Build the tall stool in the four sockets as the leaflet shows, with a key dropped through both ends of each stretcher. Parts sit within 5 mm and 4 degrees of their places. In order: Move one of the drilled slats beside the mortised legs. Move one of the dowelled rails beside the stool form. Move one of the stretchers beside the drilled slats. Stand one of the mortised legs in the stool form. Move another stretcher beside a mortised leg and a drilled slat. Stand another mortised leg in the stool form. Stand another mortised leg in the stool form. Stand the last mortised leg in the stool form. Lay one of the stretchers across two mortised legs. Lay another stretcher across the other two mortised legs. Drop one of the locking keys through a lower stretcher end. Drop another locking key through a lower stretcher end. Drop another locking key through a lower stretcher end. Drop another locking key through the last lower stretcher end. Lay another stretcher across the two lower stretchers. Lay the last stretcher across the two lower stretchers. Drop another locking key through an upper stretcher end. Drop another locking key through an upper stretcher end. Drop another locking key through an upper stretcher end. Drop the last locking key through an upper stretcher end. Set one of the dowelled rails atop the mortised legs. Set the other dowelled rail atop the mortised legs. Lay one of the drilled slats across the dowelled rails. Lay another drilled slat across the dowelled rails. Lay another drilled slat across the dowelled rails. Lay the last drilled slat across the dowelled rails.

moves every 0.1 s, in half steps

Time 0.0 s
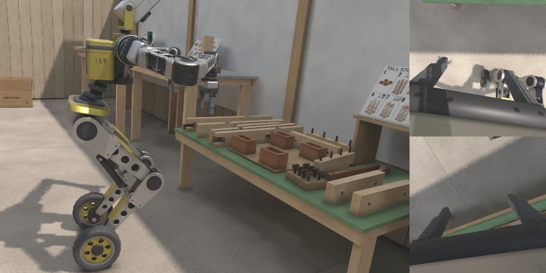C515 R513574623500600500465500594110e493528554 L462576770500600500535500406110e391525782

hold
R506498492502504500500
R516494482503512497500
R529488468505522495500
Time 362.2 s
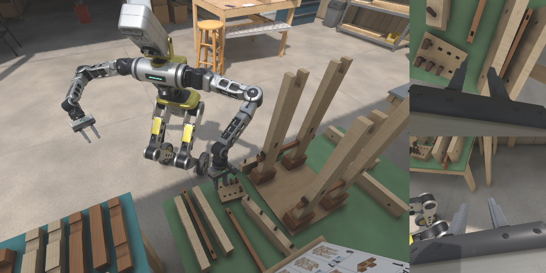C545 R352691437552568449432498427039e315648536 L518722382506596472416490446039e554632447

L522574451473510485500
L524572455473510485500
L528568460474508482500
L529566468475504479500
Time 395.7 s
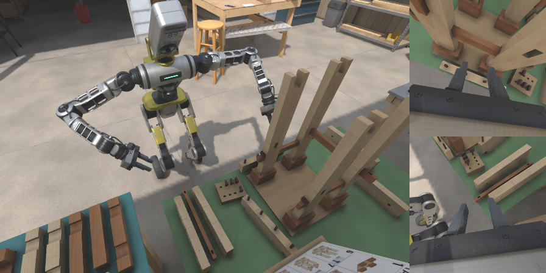C545 R436692395573568501504498400039e339647438 L595688459534580450421495438038e567631557

L406506461511490511500
L407506458511490513500e517526432
L407504456514488514500
L408502455518490514500
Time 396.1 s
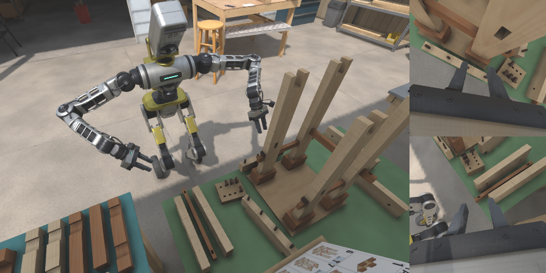C545 R436692395573568501504498400039e339647438 L574689450531586460427494431038e570637543

L411502457521490516500
L426500464518492513500
L444500472514496510500
L471500485509498507500
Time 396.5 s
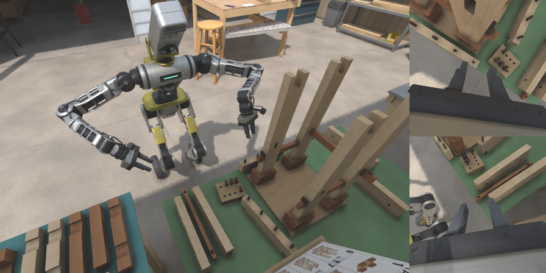C545 R436692395573568501504498400039e339647438 L559689442524593473432497427038e570642524

hold
L500500500500500500500
hold
B500500499
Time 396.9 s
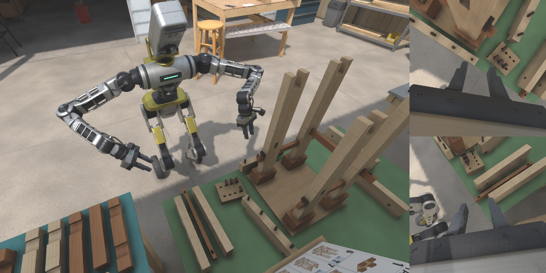C545 R436692395573568501504498400039e339647438 L557689441523594475432497427038e570642522

B500500492
B500500480
L499500498 B500500465
R498500501 B500500452
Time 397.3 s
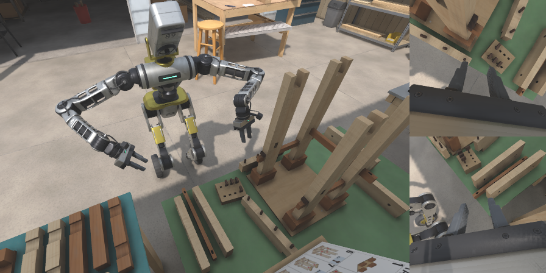C545 R429692395573568497498498400039e335647444 L553689435521594474428497431038e570642515

L497500499 B500500441
R498500501 L497498499 B500500434
B500500429
L499500498 B500500427
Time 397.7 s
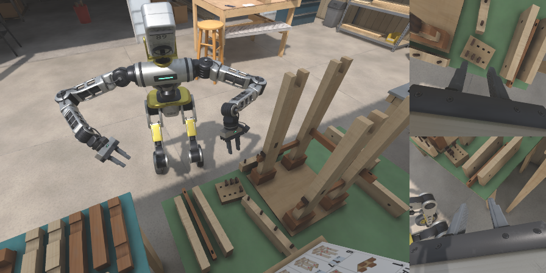C545 R402692401571568481476498403039e323647466 L532689412515594470415497448038e568642490

B500500428
B500500432
B500500439
B500500450
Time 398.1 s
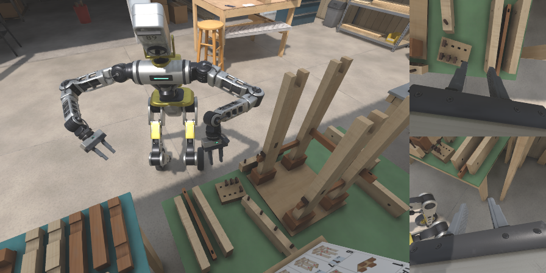C545 R381692411566568468458498409039e315647492 L510689396509594467406497466038e560642465

L503500501 B500500462
B500500476
R501500497 L503500501 B500500490
L503500501
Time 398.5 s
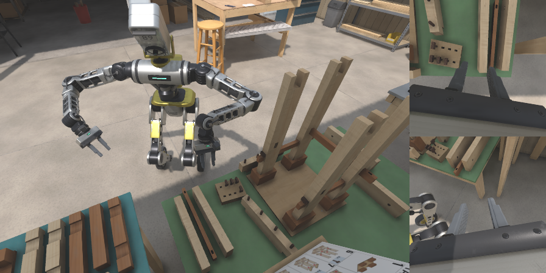C545 R375692415564568464452498412039e313647502 L503689393507594467404497471038e555642456

R502500499
hold
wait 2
R500502500 L500502500
R500512500e500512500 L500512500e500512500
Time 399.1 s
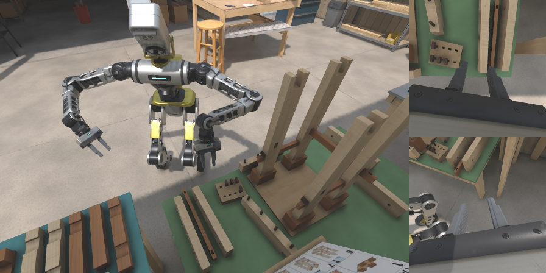C545 R375692415564568464453498412039e314647501 L503689393507594467404497471038e556642456

R500526500e500526500 L500526500e500526500
R500538500e500538500 L500538500e500538500
R500546500e500544500 L500546500e500544500
R500554500e502548499 L500554500e500548500
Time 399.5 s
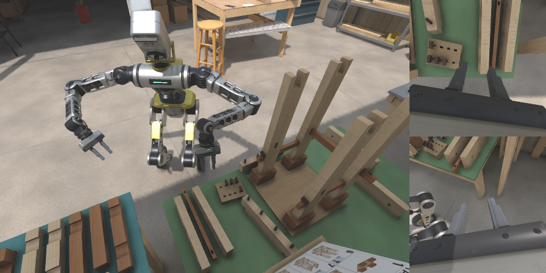C545 R375699415564568464453498412039e314655501 L503697393507594467404497471038e556650456

R500550500e500546500 L500550500e500546500
R500546500e500544500 L500546500e500544500
R500542500e500544500 L500544500e500544500
R500542500e500544500 L500542500e500544500
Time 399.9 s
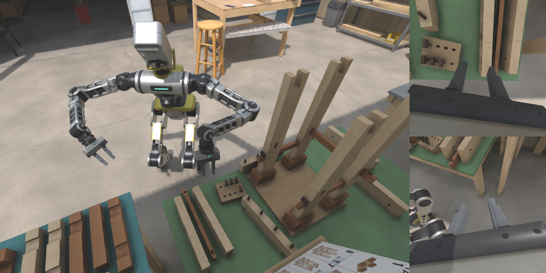C545 R375710415564568464453498412039e314665501 L503708393507594467404497471038e556660456

R500542500e500544500 L500540500e500542500
R500544500e500544500 L500544500e500542500
R500542500e500542500 L500542500e500544500
R500542500e500542500 L500542500e500544500
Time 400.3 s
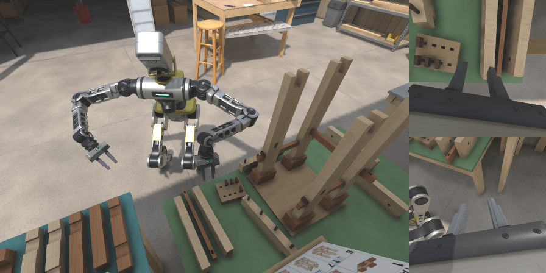C545 R375718415564568464453498412039e314674501 L503716393507594467404497471038e556669456

R500540500e500542500 L500542500e500542500
R500542500e500542500 L500542500e500542500
R500540500e500540500 L500538500e500540500
R500530500e500536500 L500530500e500536500
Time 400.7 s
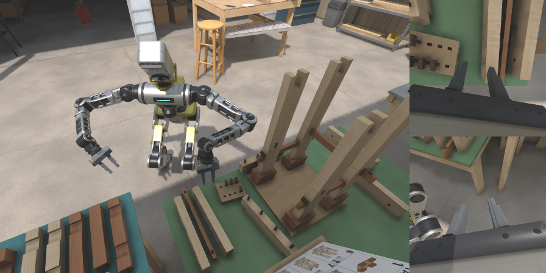C545 R375728415564568464453498412039e314683501 L503726393507594467404497471038e556678456

R500518500e498524501 L500518500e499526498
hold
hold
L500500500
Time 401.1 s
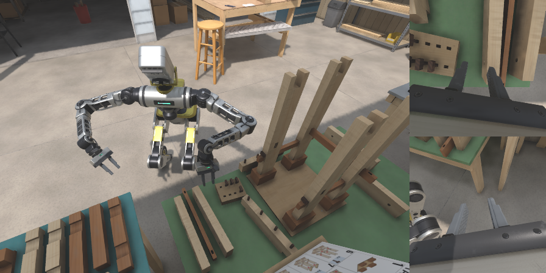C545 R375730415564568464453498412039e313686501 L503728393507594467404497471038e556681456

R500502500
hold
L494498500497500499500
L476490505493498498500
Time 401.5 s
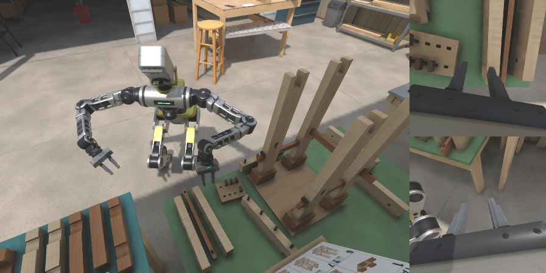C545 R375730415564568464453498412039e313686501 L503728393507594466404497471038e555681456

L456492508488496496500
L438506512483494494500
L427524517480492493500
L425534522479490491500
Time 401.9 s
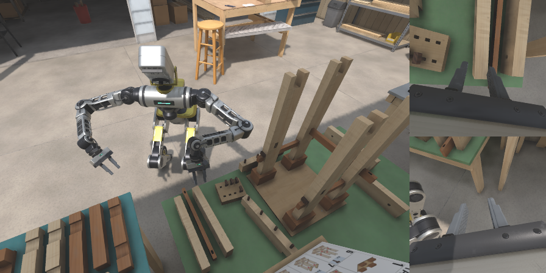C545 R375730415564568464453498412039e313686501 L493728395512590457405497468038e549685450

L429542522479490491500
L433546521479488491500e432542461
L438554517481490490500e427542465
L447564512484492491500e431546477
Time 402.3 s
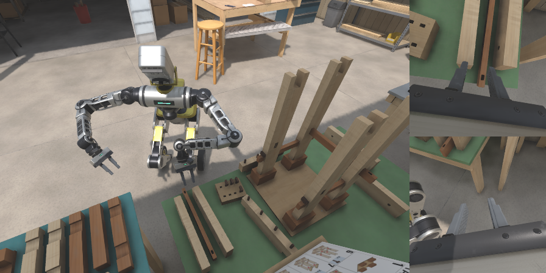C545 R375730415564568464453498412039e313686501 L478737399522581446408499461038e534695441

L459566509486494492500e443546490
L469556508492496495500e456536495
L480540503494496496500
L492520501
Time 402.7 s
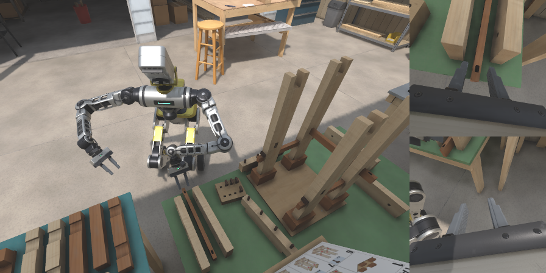C545 R375731415564568464453498412039e313686501 L469751401529574440410500456038e524703439

hold
hold
L506512487501500502497
L512524476
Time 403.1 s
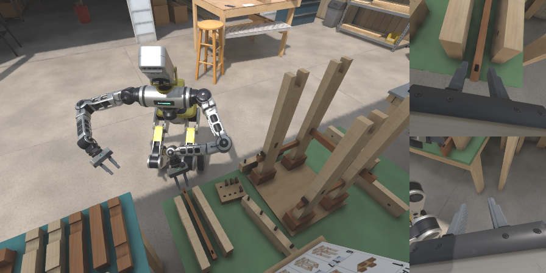C545 R375730415564568464453498412039e313686501 L469752400530574440410500456035e524703440

L517532470
L516536468
L516538468
L515536471
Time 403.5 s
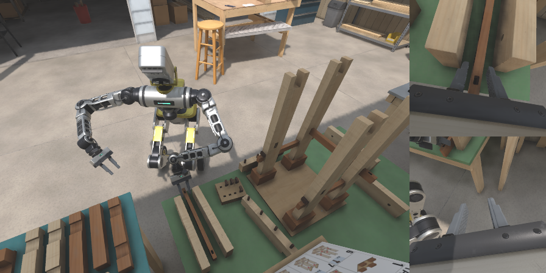C545 R375731415564568464453498412039e313686501 L473760393529574440410500456035e525704441

L511530477
L508522482
L504514488e499496498
L504510492
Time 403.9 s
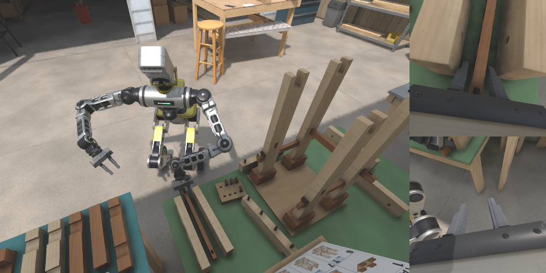C545 R375730415564568464453498412039e313686501 L475765389529574440410500456035e525705442

hold
L502502499
hold
hold
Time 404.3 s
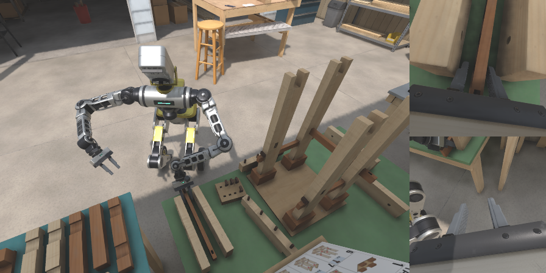C545 R375731415564568464453498412039e313686501 L475766389529574440410500456035e525705442

L500500500500500500465
hold
hold
hold
L500498500
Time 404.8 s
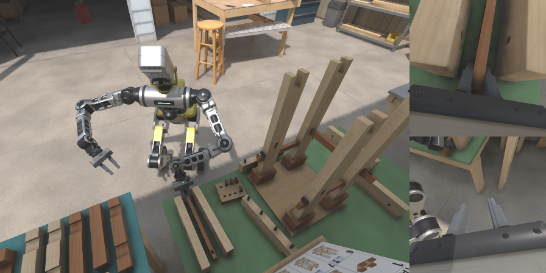C545 R375731415564568464453498412039e313686501 L475766389529574440410500456018e525705442

L500488500
L500474500
L499448498
L500426500
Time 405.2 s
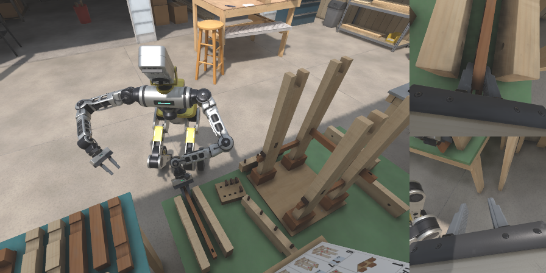C545 R375731415564568464453498412039e313686501 L475758389529575440410500456018e527703441

L500414500e512464487
L500416500e510462486
L499416498e505464485
L500422500e504468488
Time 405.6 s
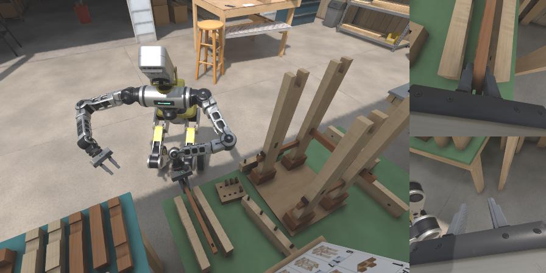C545 R375731415564568464453498412039e313686501 L475740389529575440410500456018e529695438

L500450500
hold
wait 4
L499500498
hold
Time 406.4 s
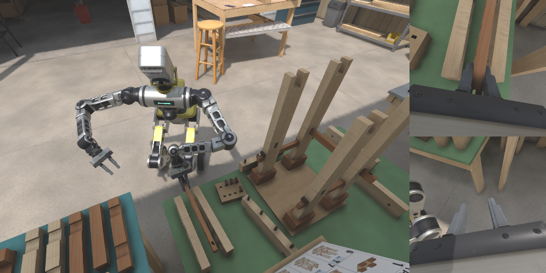C545 R375731415564568464453498412039e313686501 L475736389529575440410500456018e529693437

L500500500
L500500500497500499500
hold
L503490501499504498500
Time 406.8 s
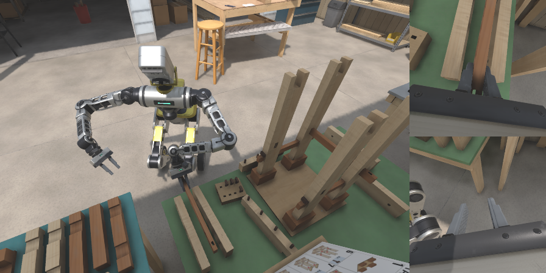C545 R375731415564568464453498412039e313686501 L475736389529574440410500456018e529693437

L508472504498512501500
L515452505498520505500
L518440504499528509500
L520438503500530513500
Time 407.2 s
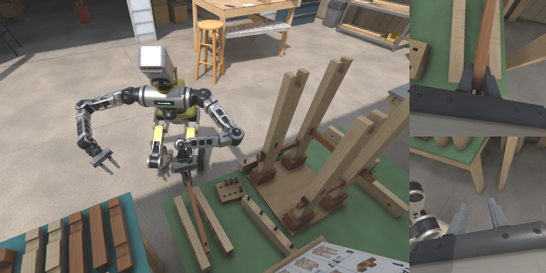C545 R375731415564568464453498412039e313686501 L478725390515575436404495473018e538688441

L521440505501530515500
L520446507502528516500
L518450508504528516500
L519456510504528516500e555464554
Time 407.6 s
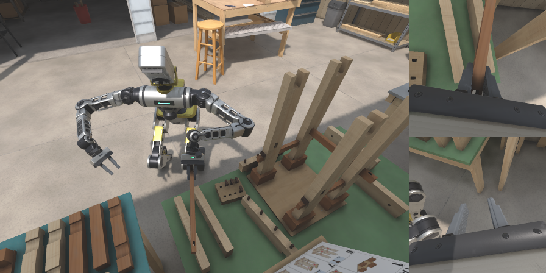C545 R375731415564568464453498412039e313686501 L482714392491578438401484494018e552681451

L518458513504528518500
L517458517506528517500
L518462519506530515500
L519464521506530515500
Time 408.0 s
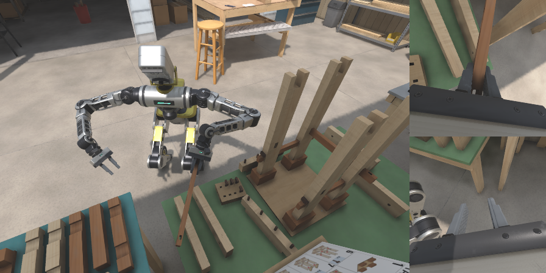C545 R375731415564568464453498412039e313686501 L486706396468578447405472515018e561675463

L517468523508528514500
L517470528509530512500
L516472532508530510500
L515474535508530510500
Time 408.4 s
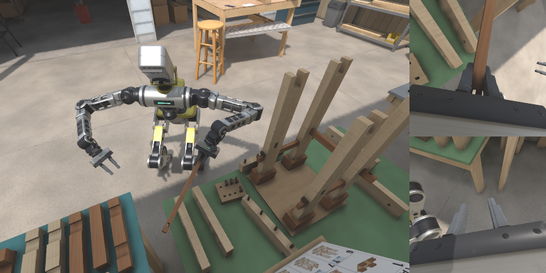C545 R375731415564568464453498412039e313686501 L489700402451578462414462533018e566672472

L515478539510532509500
L515482541509532507500
L515484546508532505500
L514486548510532505500
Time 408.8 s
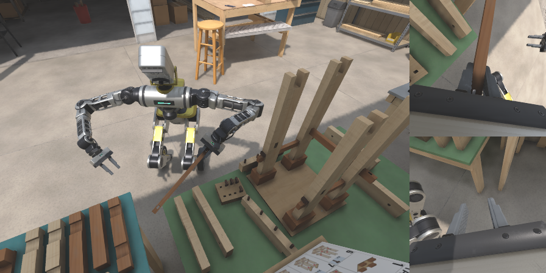C545 R375731415564568464453498412039e313686501 L492696411439577481426454550018e568671477

L513488551510532505500
L512492549510528503500
L511494541506524500500
L505498526504516500500
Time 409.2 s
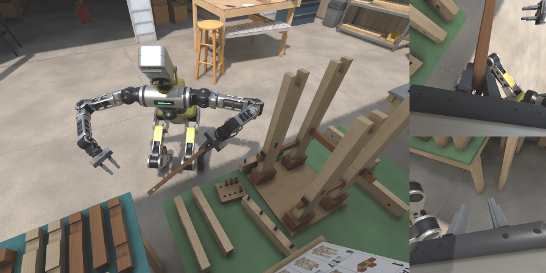C545 R375731415564568464453498412039e313686501 L495694421437577499438450561018e568670479

L502500512
L501500502
hold
hold
B500500502
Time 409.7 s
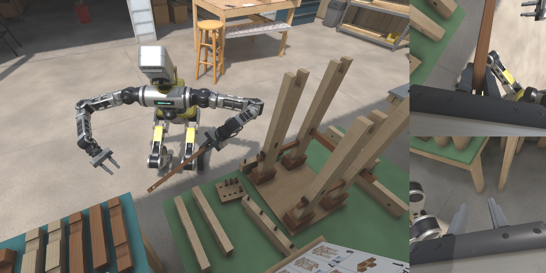C545 R375731415564568464453498412039e313686501 L495694422437577500439449561018e568670480

B500500507
B500500515
B500500523
B500500531
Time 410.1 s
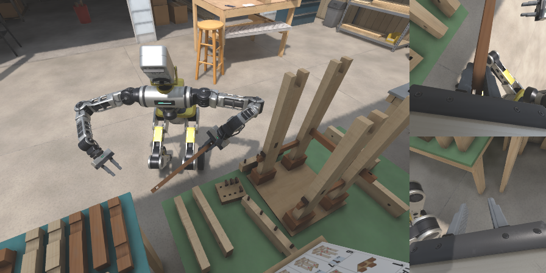C545 R379731412565568467456498410039e314686496 L499694424437577498436450558018e570670485

R502500499 B500500538
L503498501 B500500545
B500500552
B500500558
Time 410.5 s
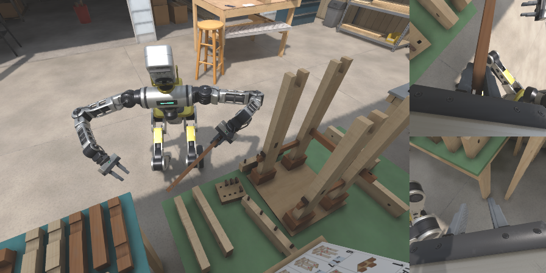C545 R394731405569568475468498405039e318686479 L511694432437577489429450549018e573670502

L500500500 B500500564
B500500569
R502500499 B500500573
B500500576
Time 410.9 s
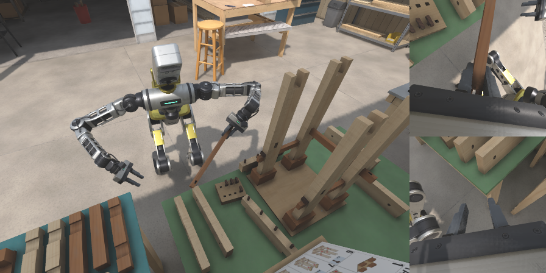C545 R417731397573568490488498401039e328687455 L526694448441577477421450534018e573670529

B500500579
B500500582
B500500583
B500500584
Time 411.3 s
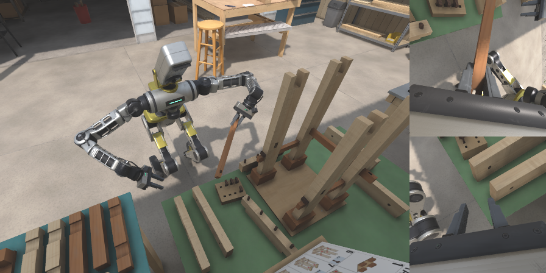C545 R443731395573568506510498400039e347687429 L539694467447577465415450516018e566670561

B500500584
B500500583
B500500581
B500500579
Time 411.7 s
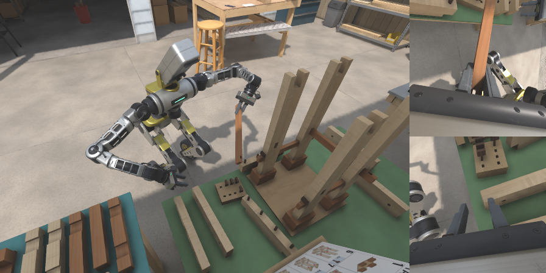C545 R477731400569568526537498407039e371687408 L548694496459577451414450492018e551670590

B500500576
B500500572
B500500568
B500500563
